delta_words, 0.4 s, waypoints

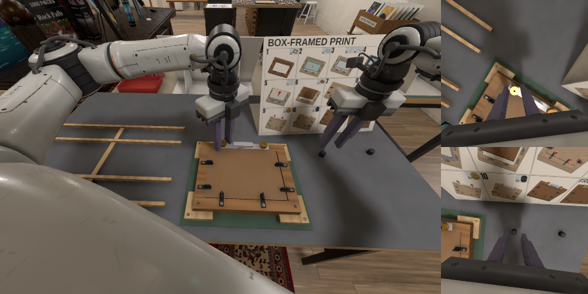R 329 359 318, 0 100 0, 100 0 -4, 36. L 7 368 327, 0 100 0, 77 0 64, 32. Base. Camera 421, 0 77 64, 100 0 0

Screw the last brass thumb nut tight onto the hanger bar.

R right 0 L right 0 ccw 33 close 13 B500500500
